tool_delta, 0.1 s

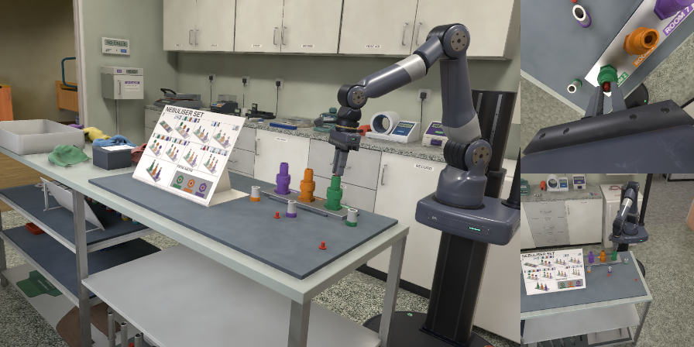R 252 276 1172, -9 100 -2, -27 0 96, 16. Base. Camera 421, 1 25 97, 100 -6 0

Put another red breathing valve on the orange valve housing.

R501500496500500500506 B500500500
